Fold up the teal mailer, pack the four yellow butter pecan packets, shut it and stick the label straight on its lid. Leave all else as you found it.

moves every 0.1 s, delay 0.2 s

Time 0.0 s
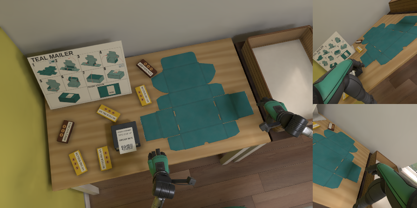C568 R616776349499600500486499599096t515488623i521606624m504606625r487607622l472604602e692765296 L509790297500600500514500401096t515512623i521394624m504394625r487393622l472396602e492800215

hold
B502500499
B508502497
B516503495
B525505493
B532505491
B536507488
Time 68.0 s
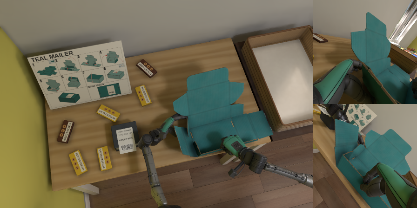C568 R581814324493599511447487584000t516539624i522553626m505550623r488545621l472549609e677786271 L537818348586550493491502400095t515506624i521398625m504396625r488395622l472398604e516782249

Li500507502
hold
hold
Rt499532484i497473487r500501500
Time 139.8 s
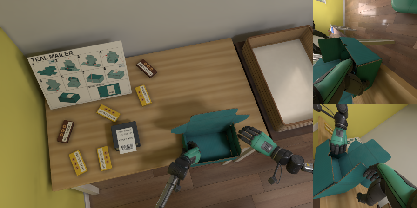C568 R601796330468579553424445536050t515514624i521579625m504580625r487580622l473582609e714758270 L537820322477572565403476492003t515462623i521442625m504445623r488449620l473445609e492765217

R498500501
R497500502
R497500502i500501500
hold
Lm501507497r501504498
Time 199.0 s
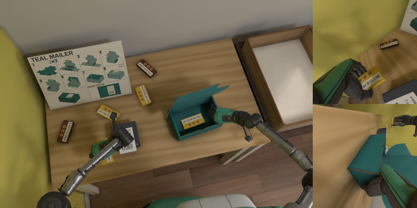C568 R577821372489571570403507478003t514544623i521562623m504563624r488563621l473563610e654765281 L457799318500600500598500519047t515487624i521424625m504424625r487424622l472410609e424737261

L575500515500528499500e535485546
L575503515499529499500e541481545
L574503516499530500500e543483541
L572503518500531500500e544488536
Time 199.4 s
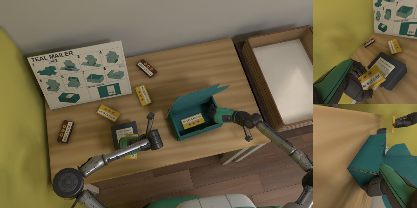C568 R577821372489571570403507478003t514544623i521562623m504563624r488563621l473563610e654765281 L483799323500600500599500486047t515487624i521424625m504424625r487424622l472410609e437731279

L570503518500532499500e542493530
L567502519500533499500e541496525
L564501520500533499500e537498520
L561501522500533499500e534498516
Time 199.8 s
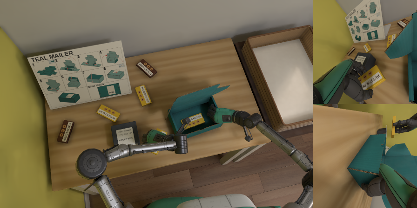C568 R577821372489571570403507478003t514544623i521562623m504563624r488563621l473563610e654765281 L510799329499600500584501446047t515487624i521424625m504424625r487424622l472410609e454727292

L558501524500532499500t501491499m500502499r500502500
L554502532500530499500
L549502544500526499500
L542510550500520499500
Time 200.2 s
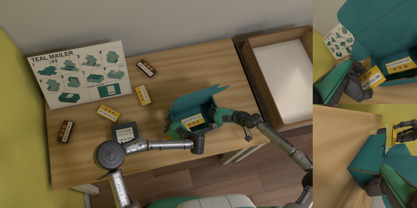C568 R577821372489571570403507478003t514544623i521562623m504563624r488563621l473563610e654765281 L533799339499600500554500416047t516487624i521424625m504424625r487425622l472410609e467727298

L534522549500515499500
L523536539501510499500
L513548527
L506549515e517526505
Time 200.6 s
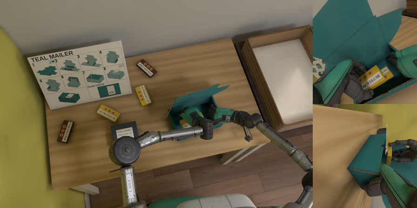C568 R577821372489571570403507478003t514544623i521562623m504563624r488563621l473563610e654765281 L547807356500600499534499406047t516487624i521424625m504424625r487425622l472410609e479735303

L502539508
L500523504501500500500
L500511502
hold
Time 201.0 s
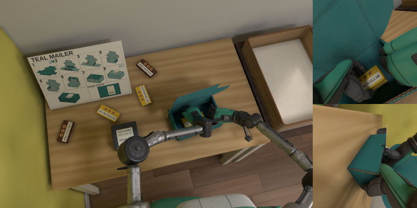C568 R577821372489571570403507478003t514544623i521562623m504563624r488563621l473563610e654765281 L548822360500600500533500406047t516487624i521424625m504424625r487425622l472410609e483743304

hold
hold
L500501501t500494500i500504500
Lt500498500i500502500m500501500r500501500
Lt500501500i500499500m500499500r500499500
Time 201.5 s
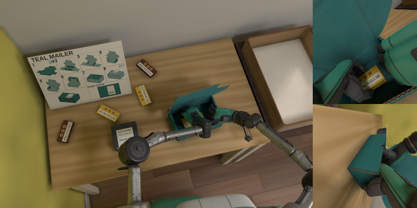C568 R577821372489571570403507478003t514544623i521562623m504563624r488563621l473563610e654765281 L548823360500600500533500406047t516487624i521424625m504424625r487425622l472410609e484743304

Lt500501500m500498500r500498500l500499499
Lt500501500i500498500m500497500r500497500l500498499
Lt500502500i500497500m500497500r500497500l500496499
Lt500506500i500493500m500494500r500493500l499493497
Lt499507500i500490500m500492500r500489500l499492497
